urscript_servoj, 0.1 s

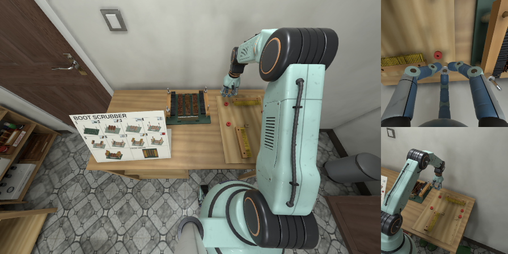R joints 2 44 79 0 50 -57, 593 -19 131, 1 0 -100, 57 82 0, 17, tips 0 -16 146, 14 8 146, -15 9 146. Torso joints 308. Base. Head 0 62. Camera 34 210 741, 47 0 -88, 0 -100 0
servoj([0.0297, 0.7712, 1.3822, -0.0010, 0.8795, -0.9909])
rq_move(225)
set_thumb([0.000, -0.016, 0.146])
set_index([0.014, 0.008, 0.146])
set_middle([-0.015, 0.009, 0.146])
set_torso([0.308])
set_base([0.000, 0.000, 0.0000])
set_head([0.0010, 1.0823])

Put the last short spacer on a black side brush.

servoj([-0.0376, 0.6819, 1.4947, -0.0110, 0.8656, -0.8652])
rq_move(252)
set_thumb([0.000, -0.010, 0.143])
set_index([0.005, 0.004, 0.141])
set_middle([-0.007, 0.005, 0.143])
